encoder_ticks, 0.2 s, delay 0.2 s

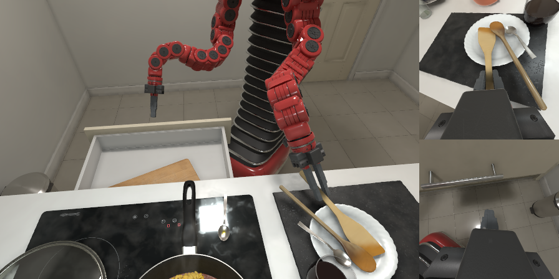R joints 35 6 -28 27 -26 -36 -68, 636 -205 40, 49 29 -82, 50 -87 -1, 0. L joints 53 20 -25 13 -60 -29 37, 662 566 177, 19 66 -72, 92 -38 -11, 16. Torso joints 643. Camera 1129 574 756, -53 -47 -71, -65 76 -2
2451,2111,1725,2355,1750,1644,1271,0,2650,2273,1766,2193,1367,1713,2465,16,643

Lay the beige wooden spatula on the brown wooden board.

2450,2111,1725,2355,1750,1644,1271,0,2596,2233,1708,2259,1199,1692,2298,0,643
